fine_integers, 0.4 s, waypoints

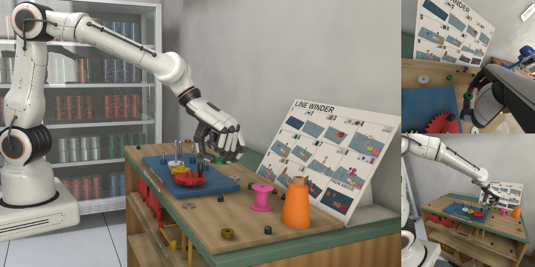R 495 -398 104, 0 -1 -100, 62 -78 0, 9, tips 24 46 154, 25 88 156, 9 64 89, -14 61 79, -31 60 72. Base. Camera -91 -1173 389, 55 81 -20, 83 -56 2
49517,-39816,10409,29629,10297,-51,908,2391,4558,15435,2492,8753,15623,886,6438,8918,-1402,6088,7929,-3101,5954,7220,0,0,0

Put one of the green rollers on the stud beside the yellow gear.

55237,-25851,10228,29716,10384,-33,0,2453,5145,15232,2537,8178,15402,889,6389,8951,-1418,6084,7943,-3014,5894,7285,-9,10,0
